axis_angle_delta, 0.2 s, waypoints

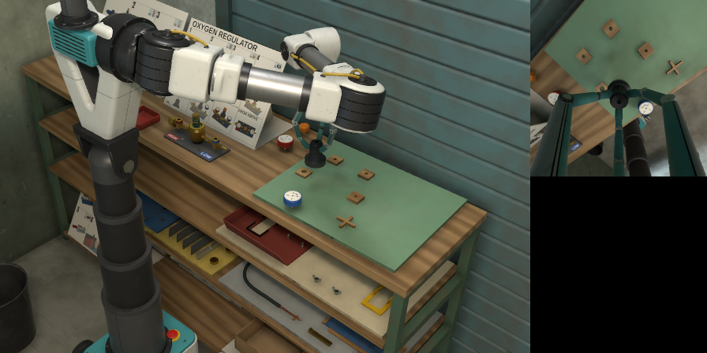R 473 -275 997, 0 0 -100, -95 -30 0, 30, tips 0 -20 199, 19 12 199, -19 11 199. Base. Camera -761 -1120 1971, 62 52 -59, 64 -77 1

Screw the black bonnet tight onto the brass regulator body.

position: -0.8 7.1 1.0; rotation: 0.03 0.00 1.00 8.7; gripper: 1.5; thumb: 0.0 1.0 -0.3; index: -1.4 -0.9 -0.5; middle: 1.3 -0.8 -0.4
base: 0.0 0.0 0.0
